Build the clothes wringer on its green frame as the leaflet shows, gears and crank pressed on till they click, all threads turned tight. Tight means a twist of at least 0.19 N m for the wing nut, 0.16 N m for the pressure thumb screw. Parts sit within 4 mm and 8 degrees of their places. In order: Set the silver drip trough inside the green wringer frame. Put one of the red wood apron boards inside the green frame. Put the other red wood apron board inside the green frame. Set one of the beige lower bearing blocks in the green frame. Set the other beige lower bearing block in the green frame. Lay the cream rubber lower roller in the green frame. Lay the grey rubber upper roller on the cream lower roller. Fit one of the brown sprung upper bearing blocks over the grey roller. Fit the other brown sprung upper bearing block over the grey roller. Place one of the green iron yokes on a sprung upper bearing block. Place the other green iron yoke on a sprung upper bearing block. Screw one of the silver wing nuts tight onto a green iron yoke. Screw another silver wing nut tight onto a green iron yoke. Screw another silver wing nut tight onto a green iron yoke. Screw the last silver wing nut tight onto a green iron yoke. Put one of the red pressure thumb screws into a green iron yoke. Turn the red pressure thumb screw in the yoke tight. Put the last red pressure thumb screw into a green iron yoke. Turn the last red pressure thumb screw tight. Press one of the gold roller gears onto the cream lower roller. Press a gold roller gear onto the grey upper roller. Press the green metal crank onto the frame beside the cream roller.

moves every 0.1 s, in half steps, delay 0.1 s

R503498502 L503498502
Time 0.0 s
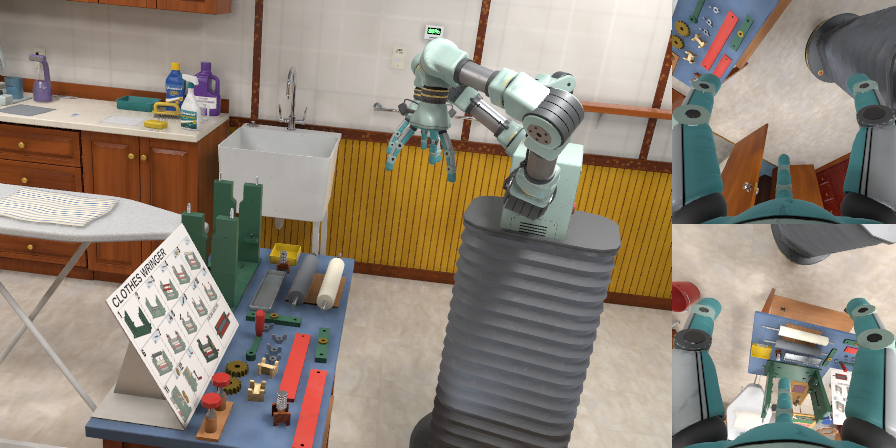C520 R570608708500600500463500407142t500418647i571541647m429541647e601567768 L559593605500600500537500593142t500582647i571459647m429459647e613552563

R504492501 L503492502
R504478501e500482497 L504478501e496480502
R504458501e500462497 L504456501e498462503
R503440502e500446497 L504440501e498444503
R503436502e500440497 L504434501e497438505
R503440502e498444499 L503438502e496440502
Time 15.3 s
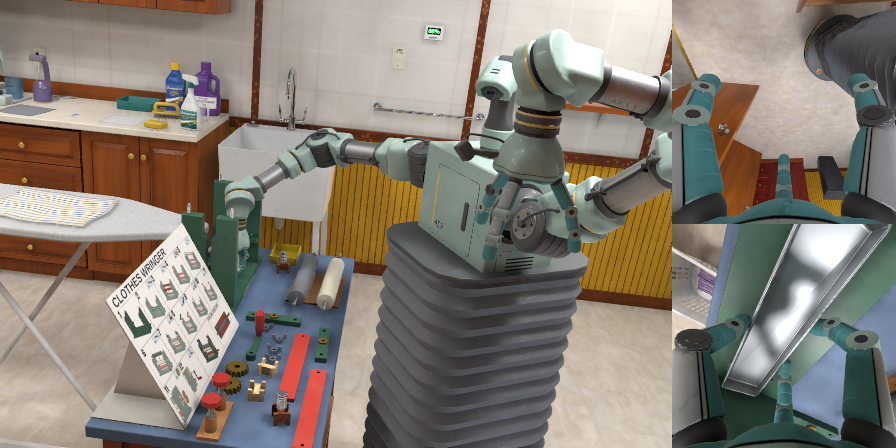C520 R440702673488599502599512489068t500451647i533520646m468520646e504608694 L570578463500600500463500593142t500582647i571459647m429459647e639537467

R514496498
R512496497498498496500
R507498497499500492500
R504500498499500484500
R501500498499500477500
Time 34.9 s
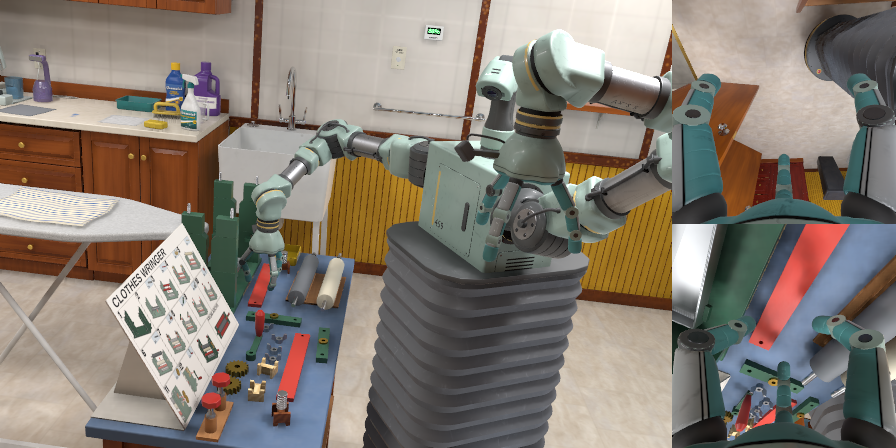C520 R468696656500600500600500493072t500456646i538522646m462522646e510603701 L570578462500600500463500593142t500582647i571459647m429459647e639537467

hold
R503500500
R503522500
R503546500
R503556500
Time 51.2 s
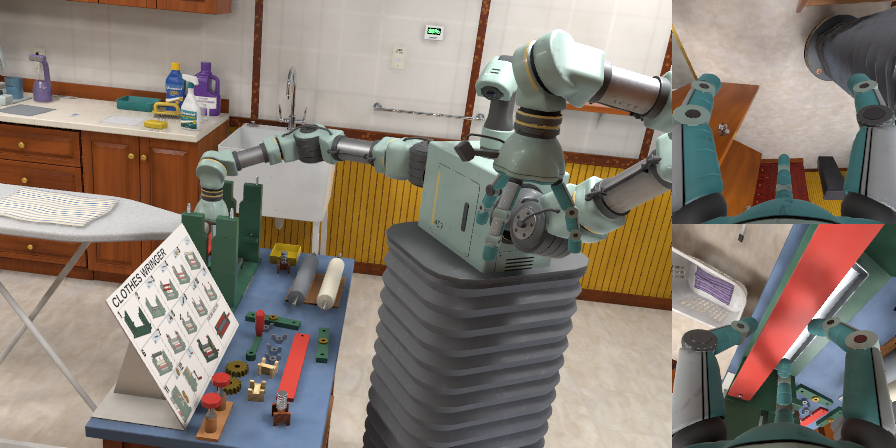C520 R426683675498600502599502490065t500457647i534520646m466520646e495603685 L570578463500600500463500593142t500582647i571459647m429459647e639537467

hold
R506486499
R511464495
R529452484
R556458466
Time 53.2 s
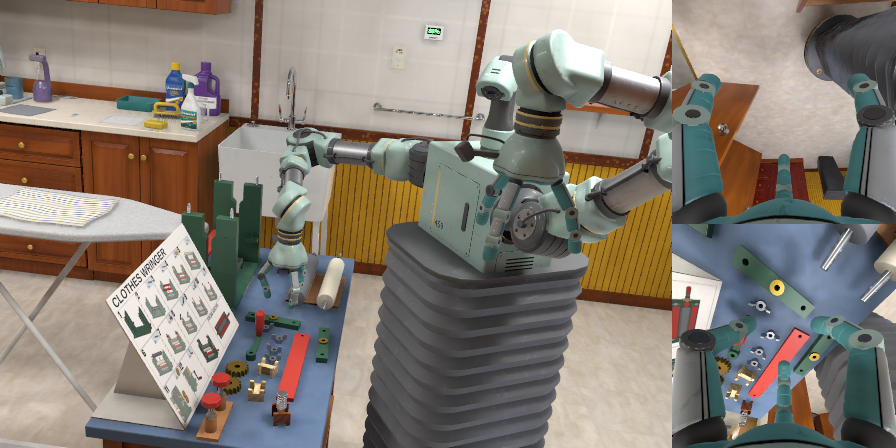C520 R486685609499600501599501490069t500457646i537521646m464521646e490605678 L570578462500600500463500593142t500582647i571459647m429459647e639537467

R547522344
R545522350
R541522363497500500500e472534353
R533526391
R523534430
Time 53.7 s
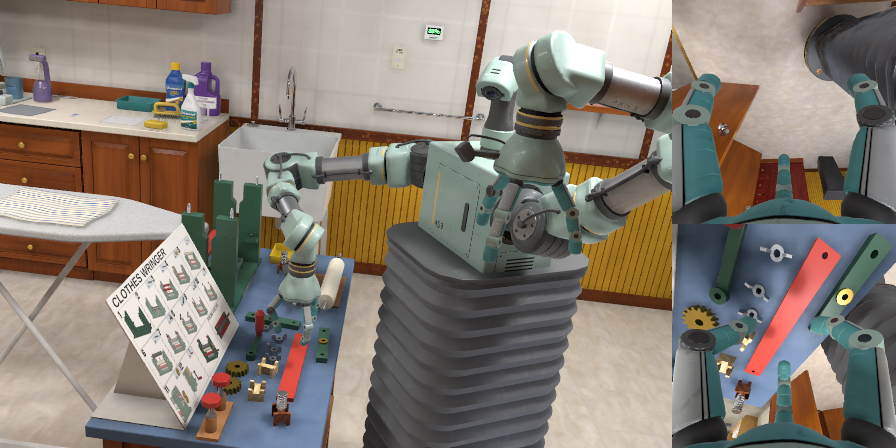C520 R495690576500600501599501489069t500457646i537521646m464521646e478614645 L571579462500600500463500593142t500582647i571459647m429459647e639537467

R512534467498500499500
R505524489
hold
hold
hold
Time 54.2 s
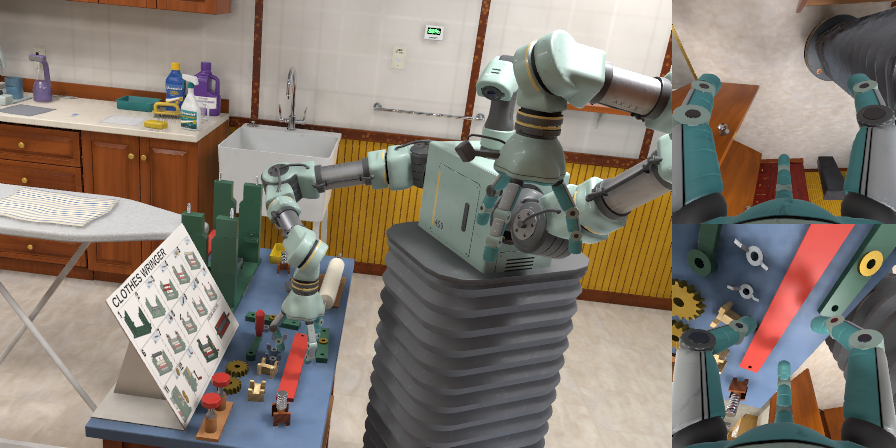C520 R497696570500600500599500489069t500457646i537521646m464521646e478619635 L571578462500600500463500593142t500582647i571459647m429459647e639537467

hold
hold
hold
R501498506
hold
hold
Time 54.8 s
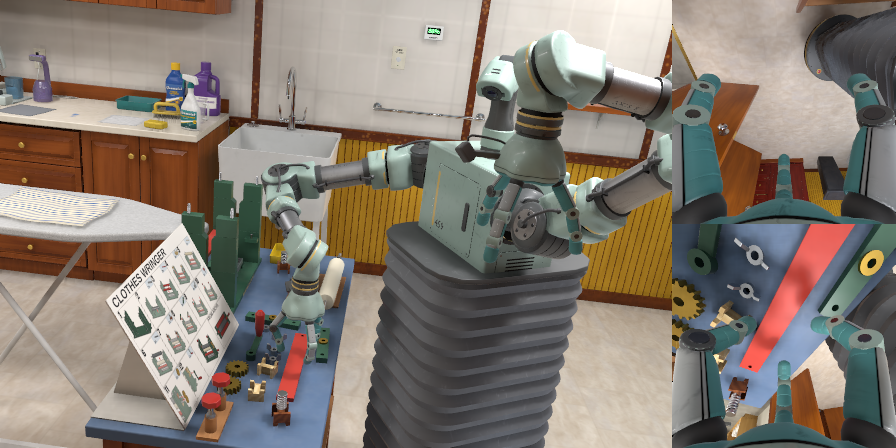C520 R497696569500600500599500489069t500457646i537521646m464521646e478619635 L571579462500600500463500593142t500582647i571459647m429459647e639537467

hold
R500498503
hold
R500502503t500503500i498499500m501499500
R498524503i496498500m504498500
R497550505i498499500m501499500
R498564503500498500500t500503500i496498500m503498500
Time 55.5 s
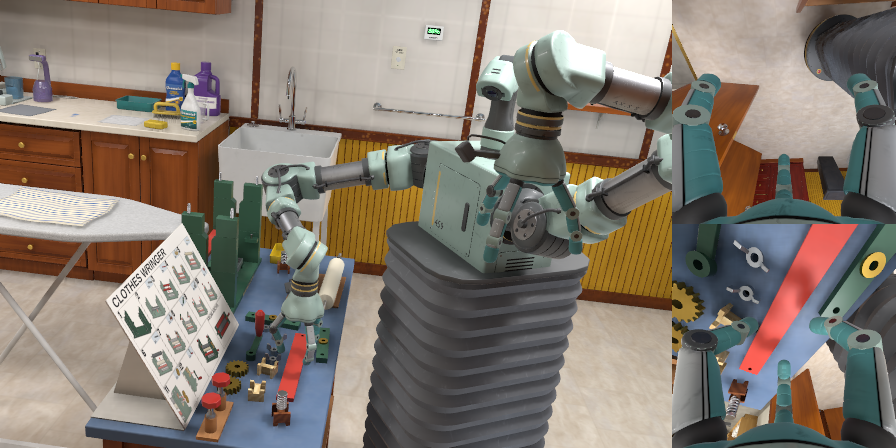C520 R496698570500600500599500489065t500459646i535520646m465520646e478620635 L571579462500600500463500593142t500582647i571459647m429459647e639537467

R499558502t500501500i501500500m499500500
R502536501t500499500
R500516503t500499500
Rm499501501
Ri501501501
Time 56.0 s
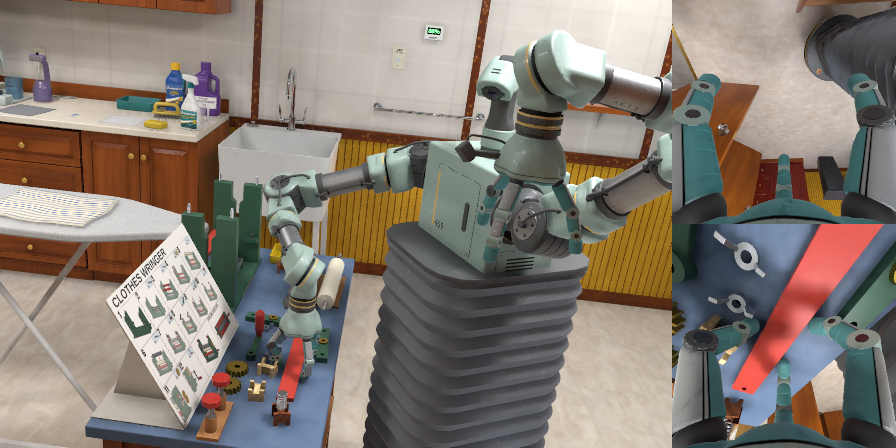C520 R496707570500600500600500490063t500460646i535519646m466520646e480626635 L571578462500600500463500593142t500582647i571459647m429459647e639537467

hold
Rt500504501i497499501m502499501
Rt500511500i490495500m510494500
Rt500512500i490494500m510494500
Rt500513500i489494500m510494500
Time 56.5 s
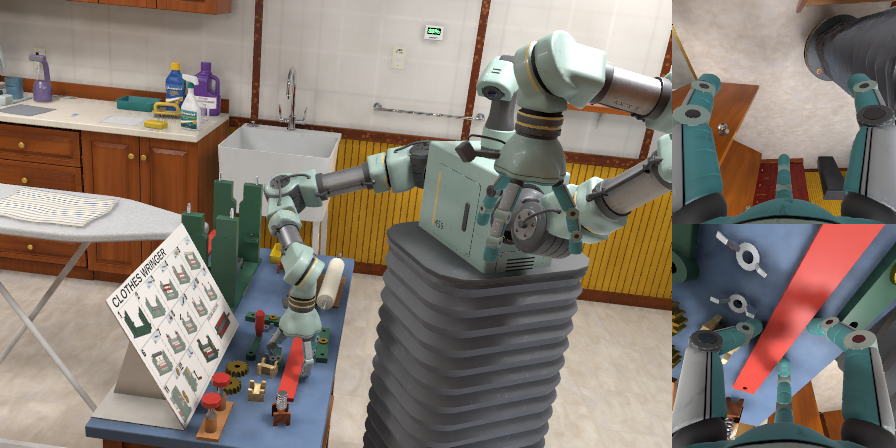C520 R496706570500600500600500490054t500466647i531518647m470518647e480626635 L571579462500600500463500593142t500582647i571459647m429459647e639537467

Rt500503499i499499499m501499499
Rt500506498i496496498m503496498
R505506503t500508497i494494497m506494497
Ri495494498m505494498
R505502503t500509497i494493498m506493498
R505496503i495493498m505493498
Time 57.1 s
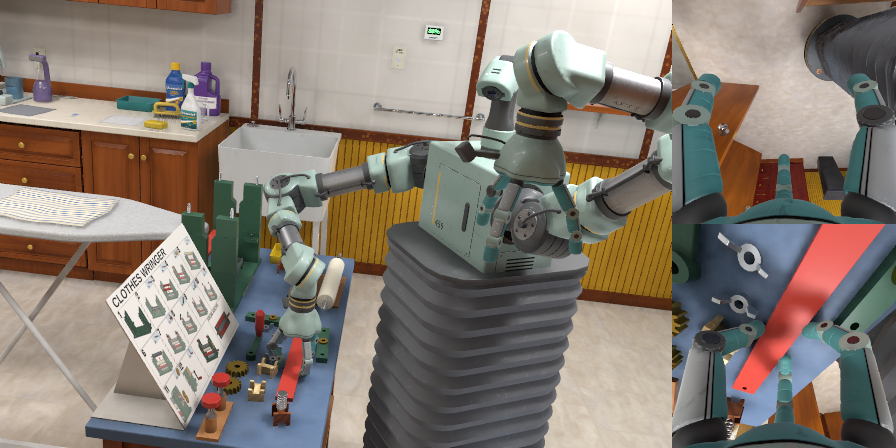C520 R495707570499600500600501490047t500467647i526517646m475517646e480626635 L571579462500600500463500593142t500582647i571459647m429459647e639537467

R505488503
R505472506
R507456510500496500500i494495498m506495498
R508460530503488500500
R510476551506478499500
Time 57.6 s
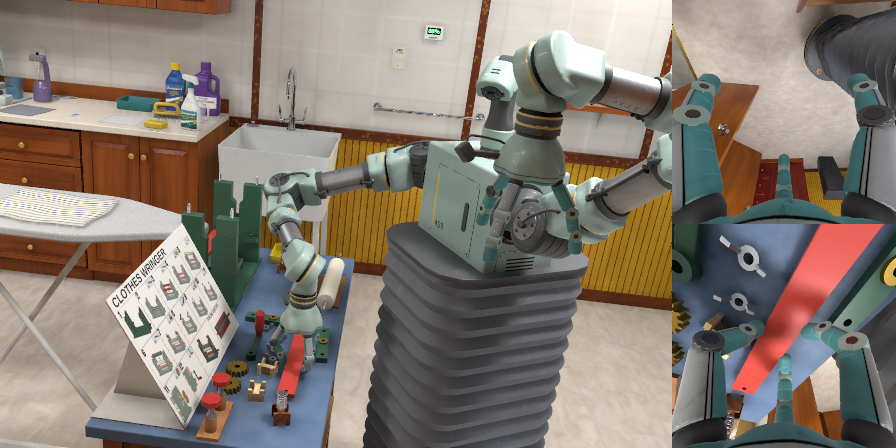C520 R496703570500600500600500491045t500467647i525516646m476516646e480624635 L570579462500600500463500593142t500582647i571459647m429459647e639537467

R508494565507474500500
R507506562507474500500i497494498m503494498
R505516545506482499500
R503524527503490500500
R502526511
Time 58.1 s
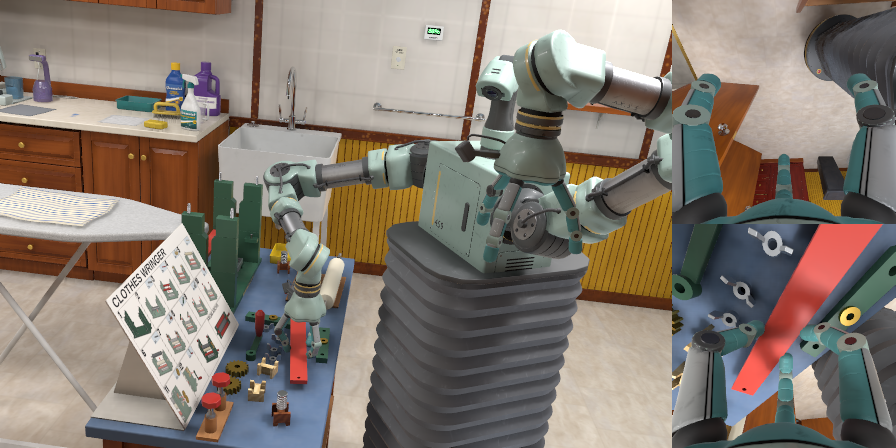C520 R498702581499600505600500507043t500467647i523516645m478516645e479620642 L571578462500600500463500593142t500582647i571459647m429459647e639537467

R502522504500498500500
R502512501i498494499m502493499
hold
hold
hold
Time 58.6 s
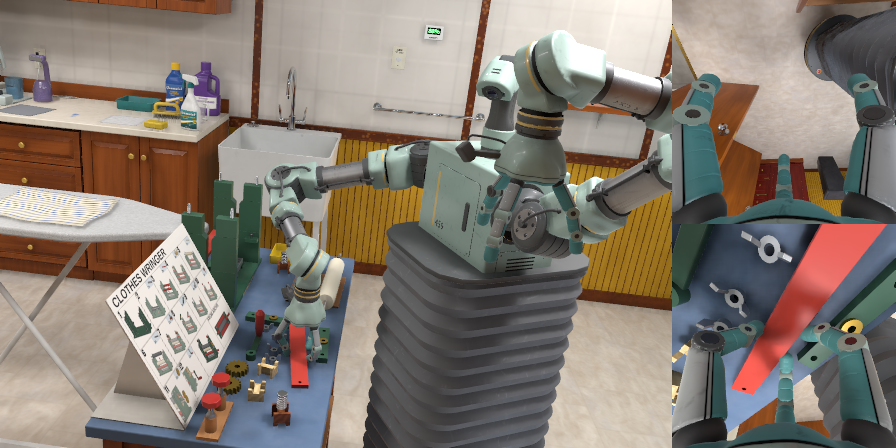C520 R498706582499600505600500509043t500467647i522516645m478516645e480622643 L571578462500600500463500593142t500582647i571459647m429459647e639537467

hold
Rt500510498i500493499m500493499
hold
hold
hold
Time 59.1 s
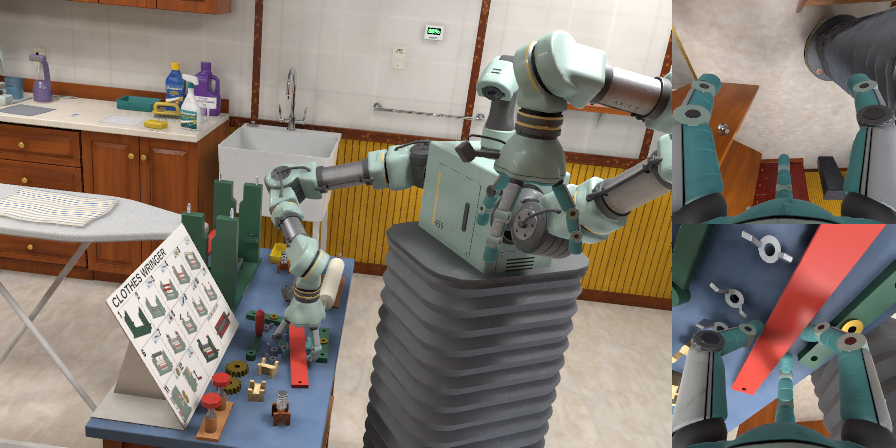C520 R498706582499600505600500509042t500466647i522516645m478516645e480622643 L571579462500600500463500593142t500582647i571459647m429459647e639537467

hold
hold
hold
Ri500494499m499493499
hold
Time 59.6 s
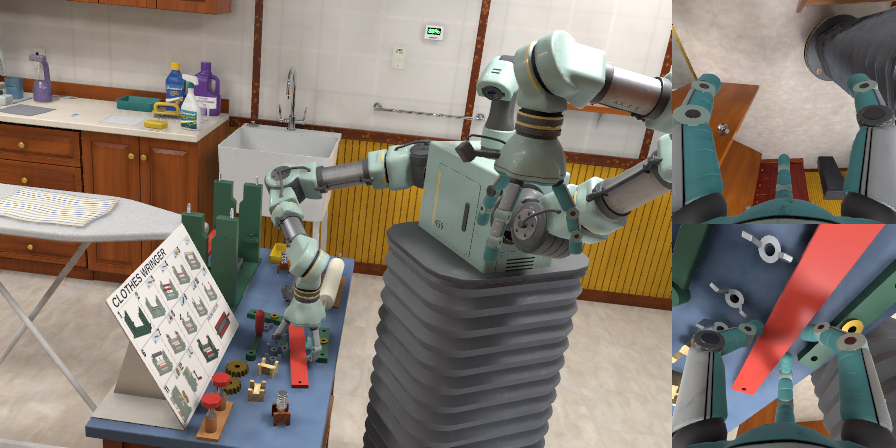C520 R498706582499600505600500509042t500466647i523515645m478515645e480622643 L571579462500600500463500593142t500582647i571459647m429459647e639537467

hold
hold
hold
Rt500508498i500496500m500497500
Rt500503499i500498500m500498500
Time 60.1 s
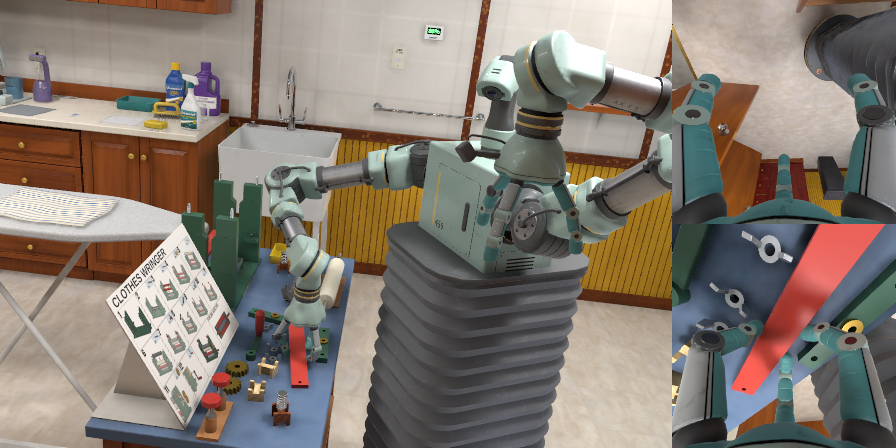C520 R498706582499600505600500509043t500466647i523515645m478515645e480622643 L571579462500600500463500593142t500582647i571459647m429459647e639537467

Rt500499500i501500500m499500500
Rt500498500i502501500m498501500
Rt500497500i503502500m496501500
Rt500496500i504502500m496502500
Rt500495500i508503501m491503501
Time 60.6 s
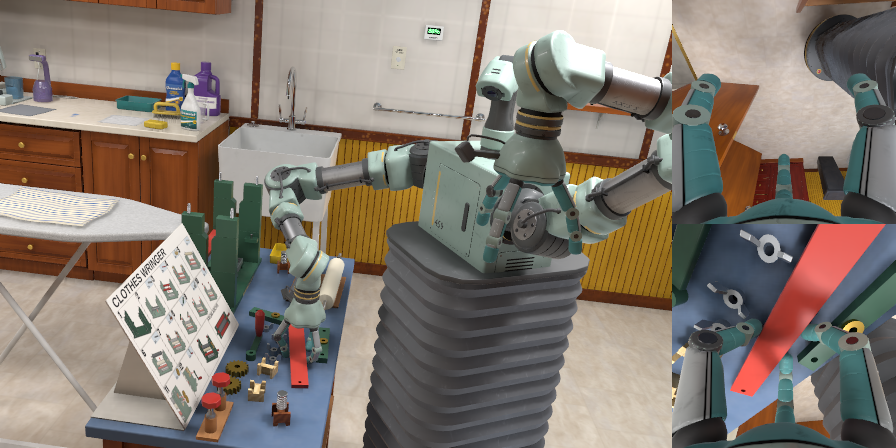C520 R498706582500600505600500509047t500463647i524517645m477517645e480623643 L571579462500600500463500593142t500582647i571459647m429459647e639537467

Rt500498500i508503501m492503501
Ri506502501m493502501
Rm496501501
Ri502500500m496501501
hold
R503498502499500502500i501500500m496501501
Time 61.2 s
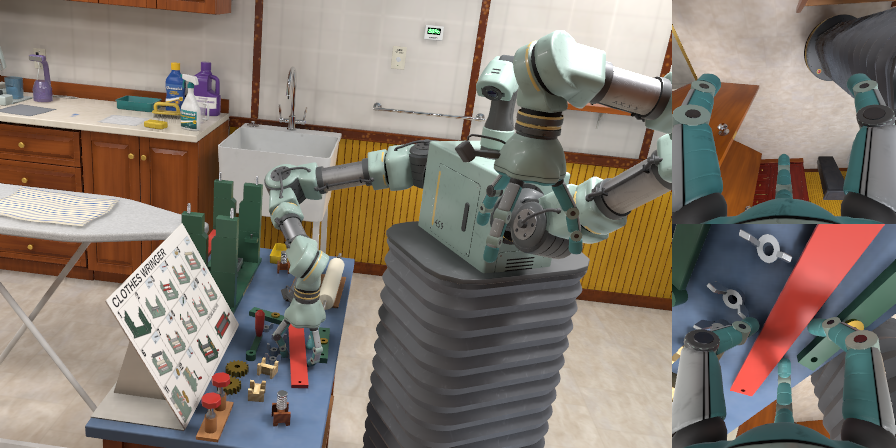C520 R498706582500600505600500509062t500460647i534520646m467519646e480623643 L571578462500600500463500593142t500582647i571459647m429459647e639537467

Rt500501500
hold
hold
Rt500505499i497498500m503499500
Rt500513499i490494500m510495500
Rt500513500m511494500
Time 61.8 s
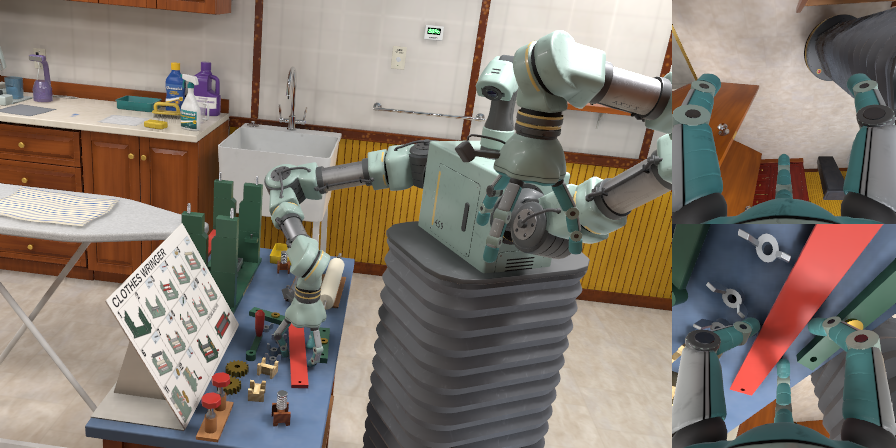C520 R498706582499600505600500509062t500462647i534519646m465519647e480623643 L571579462500600500463500593142t500582647i571459647m429459647e639537467

Rt500505500m511494500
Rt500503499i499497499m502497499
Rt500507497i496495497m504495497
R501496506t500509497i494494497m504494497
R500478510502500501500t500509497i495494498
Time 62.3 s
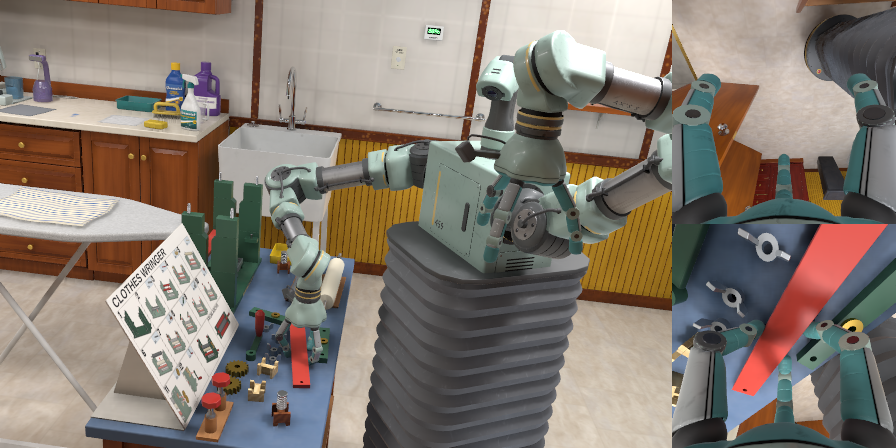C520 R498706582499600505600500509048t500467647i527517646m473517647e480623643 L571579462500600500463500593142t500582647i571459647m429459647e639537467

R499456519503502500500t500508497
R493432544506504499500i497494498m503494498
R487418574508506499500e497428566
R478412603510508500500i498493499
R471414617510508500500t500508498i495495498m505496498
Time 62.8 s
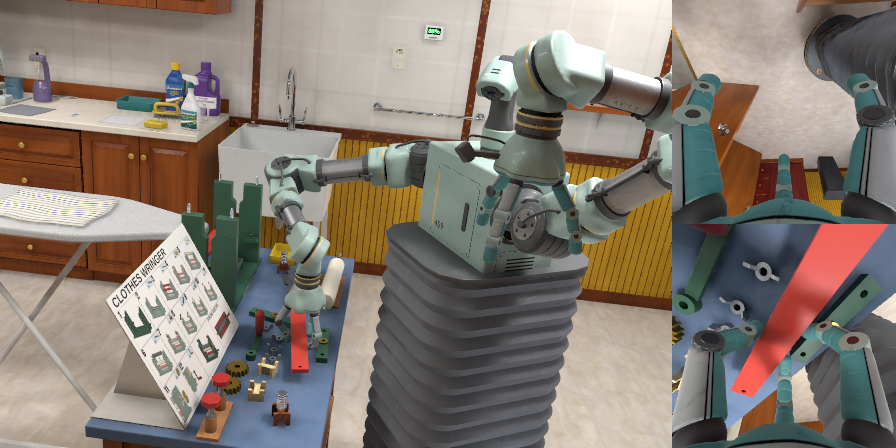C520 R497697589499600507600500507047t500467647i525516645m474516646e479616648 L571579462500600500463500593142t500582647i571459647m429459647e639537467

R464422627511508498500
R457430629511508498500
R451442634511508498500
R445450635513508499500
R441456637513508499500i497495499m502495499
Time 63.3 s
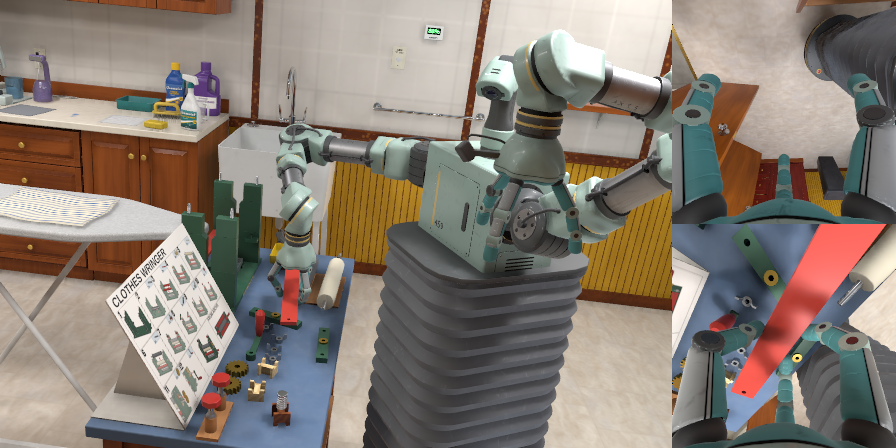C520 R489681615501599515600499501045t500467647i524516645m476517645e487600673 L571578462500600500463500593142t500582647i571459647m429459647e639537467

R439458638513508499500
R440460639512508501500e566468579
R440460639512508501500
R441460637512508501500
R444462630512508501500
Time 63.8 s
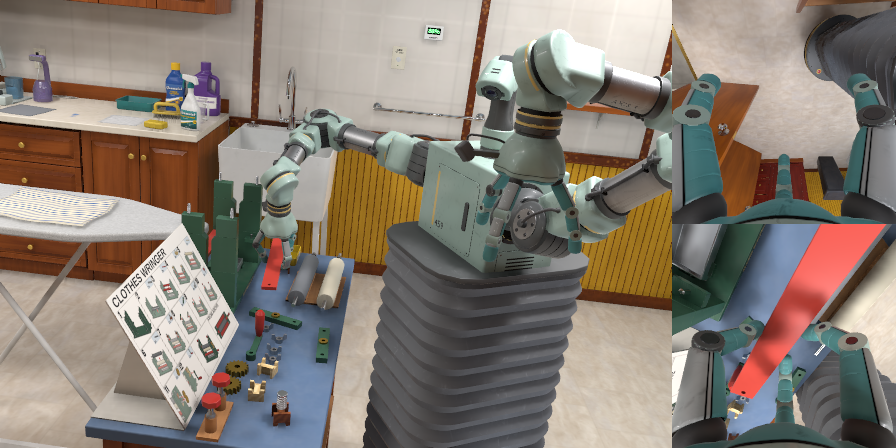C520 R476672645503597523600499495045t500467647i524516645m476516645e501593693 L570578462500600500463500593142t500582647i571459647m429459647e639537467

R454468610512506501500m502494499
R465474583509504501500
R480484549
Rm504496499
hold
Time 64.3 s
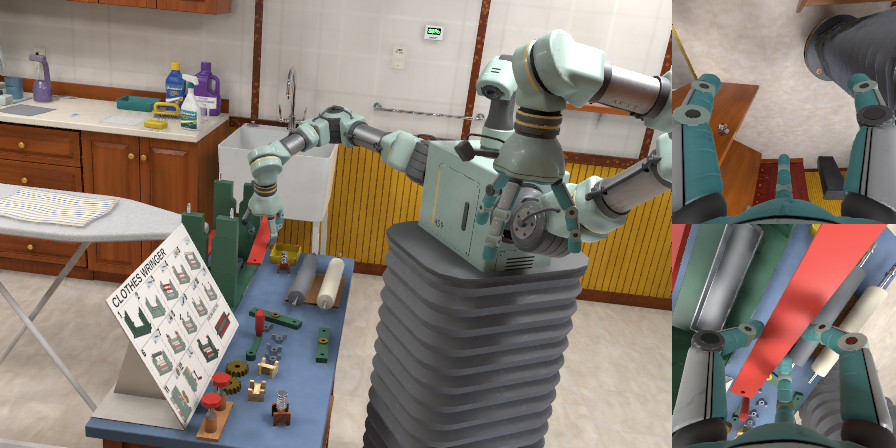C520 R467667667504596528600499490045t500466647i523516645m475516645e510592701 L570578463500600500463500593142t500582647i571459647m429459647e639537467

R501496498
hold
hold
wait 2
R502496497
hold
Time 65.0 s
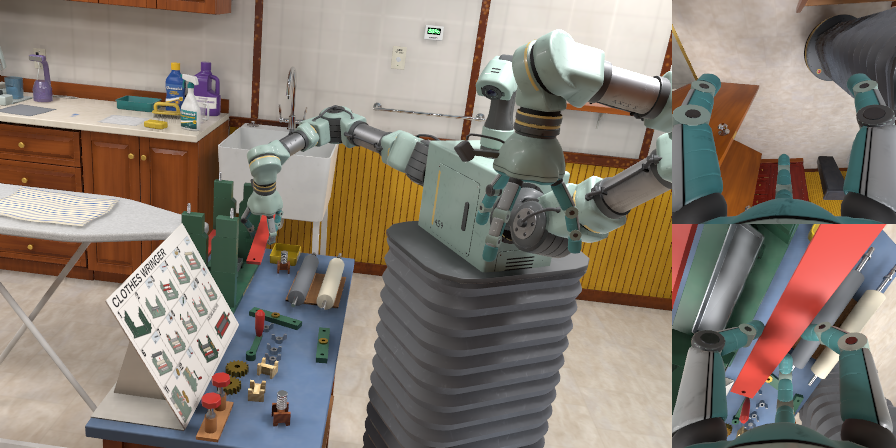C520 R466666667503596529600499490045t500466647i524516645m476516645e510592701 L570578462500600500463500593142t500582647i571459647m429459647e639537467

hold
hold
hold
R478500504502500501500
R455504507502500504500
R434512510498500506500m502495499
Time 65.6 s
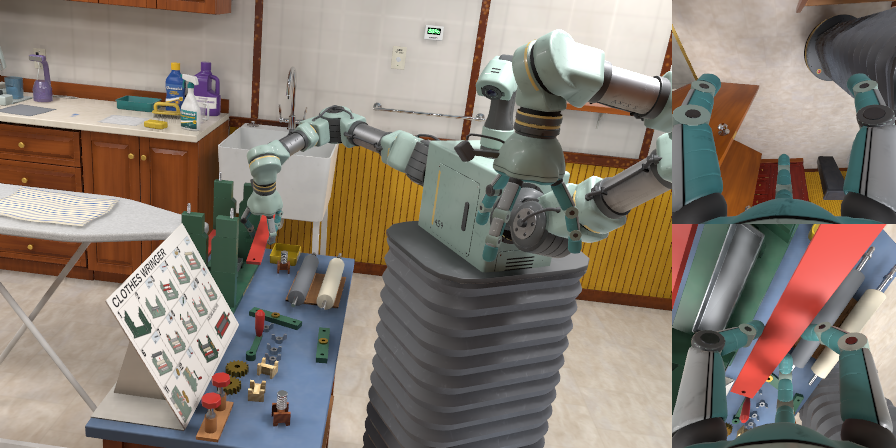C520 R466666667503596529600500490045t500466647i524516645m476516645e510592700 L570578462500600500463500593142t500582647i571459647m429459647e639537467

R429520511490500507500
R443528511480500508500
R463536510471500506500
R485542511464502506500
R495542511461502507500
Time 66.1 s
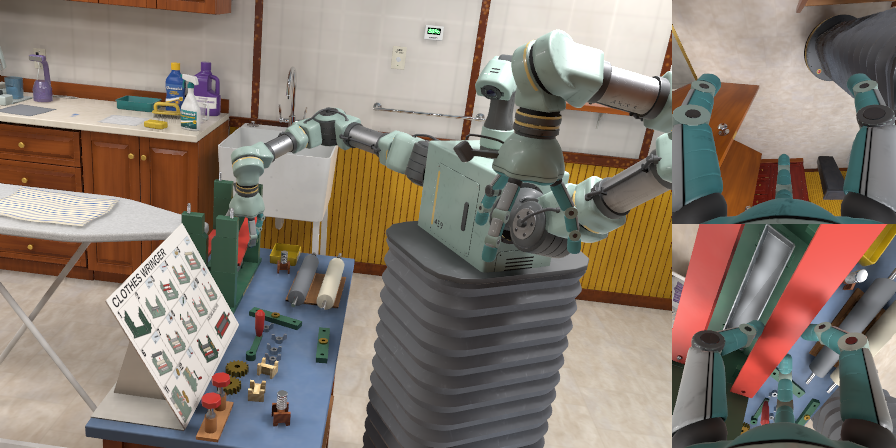C520 R452672669500598520599503490045t500466647i523516645m476516645e507594698 L570578462500600500463500593142t500582647i571459647m429459647e639537467

R500530507469502505500
hold
hold
hold
R503496500
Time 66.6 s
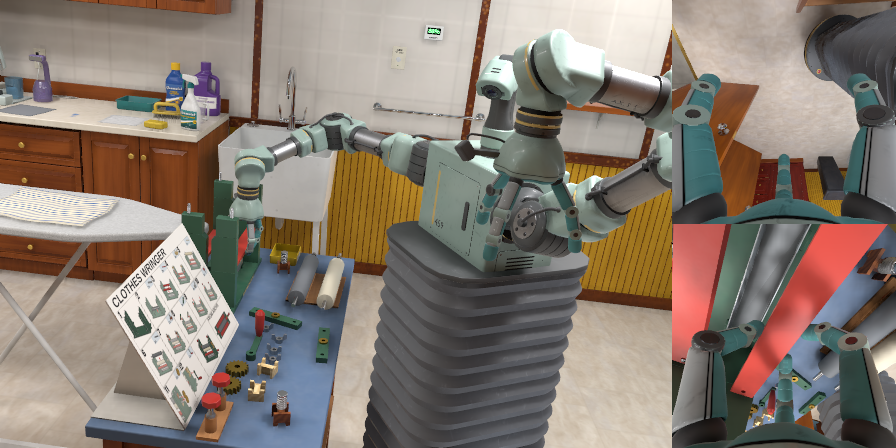C520 R451678670497600502599503489045t500466647i523516645m476516645e511597702 L571578463500600500463500593142t500582647i571459647m429459647e639537467

hold
hold
R503496502
R504496501
hold
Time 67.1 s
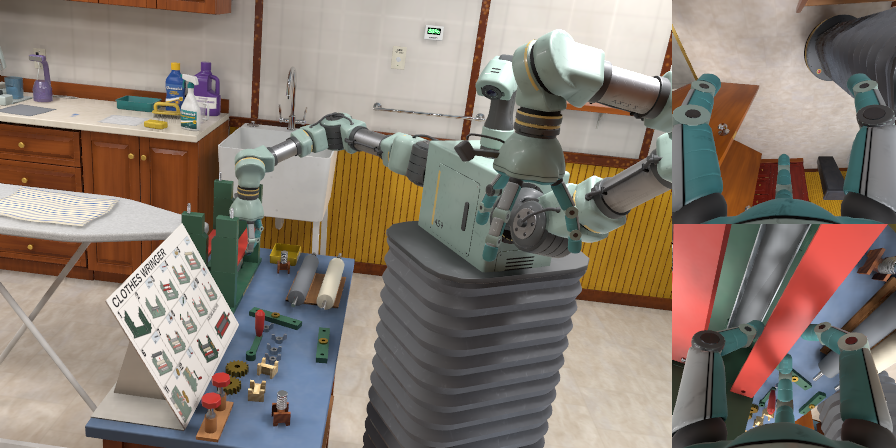C520 R451678670497600502599503489045t500466647i523516645m476516645e512597702 L570578463500600500463500593142t500582647i571459647m429459647e639537467

hold
hold
R502500501500498500500
R501504498
R501510498
R501514498
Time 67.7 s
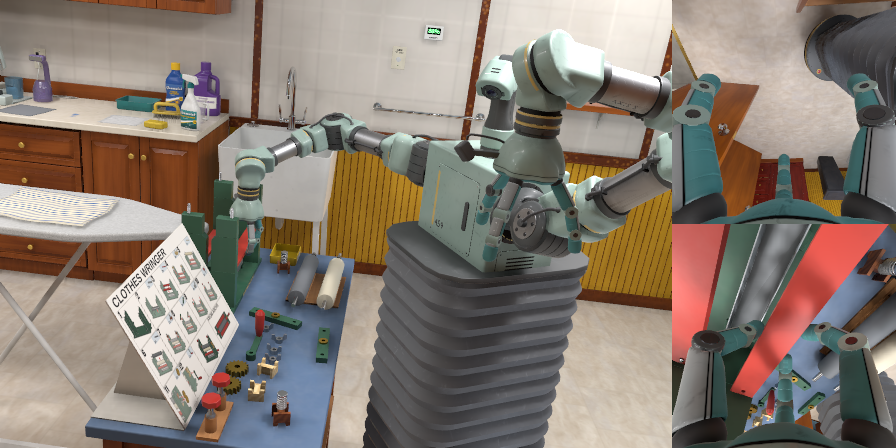C520 R451679670497600502599503490045t500466647i523516645m476516645e512597702 L570578463500600500463500593142t500582647i571459647m429459647e639537467

R502520501
R503522500
R504516501
R503508500
hold
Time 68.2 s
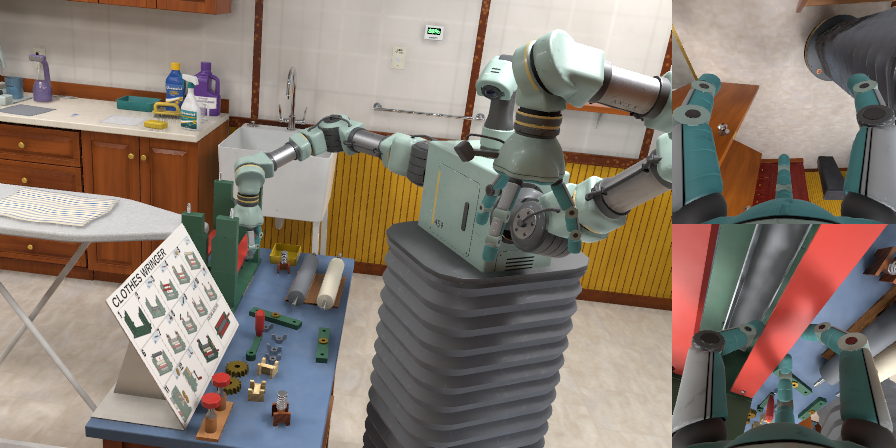C520 R451683670497600502599503490045t500466647i523516645m476516645e511599701 L570578462500600500463500593142t500582647i571459647m429459647e639537467

R502498501
hold
Rt500506499i498497499m502497499
Rt500502500i499499500m501499500
Rt500499500i501500500m499500500
Rt500498500i502501500m498501500
Rt500497500i504501500m497501500
Rt500496500i505502500m496502500
Rt500492500i510504501m490504501
